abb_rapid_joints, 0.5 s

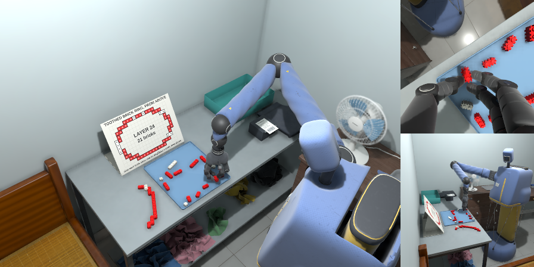R joints 107 38 -113 129 -72 3 138, 580 -152 835, 0 0 -100, 76 65 0, 8, tips 0 -17 177, 15 18 179, -15 9 178. Torso joints 595. Base. Camera -61 921 2320, 41 -59 -69, -80 -60 3
MoveAbsJ [107.5,37.7,-113.4,128.9,-71.9,2.8,138.0], vmax, fine, tool0;
g_MoveTo 8.0;
Set_thumb [0.0,-17.2,176.6];
Set_index [15.2,17.6,178.8];
Set_middle [-15.2,9.1,177.5];
Set_torso [595.5];
Set_base [0.0,0.0,0.0];

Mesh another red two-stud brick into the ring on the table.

MoveAbsJ [107.1,35.6,-112.8,127.7,-71.9,3.4,136.0], vmax, fine, tool0;
g_MoveTo 0.0;
Set_thumb [0.0,-14.2,175.9];
Set_index [15.2,13.6,177.7];
Set_middle [-15.2,10.0,177.4];
Set_base [0.0,0.1,0.0];
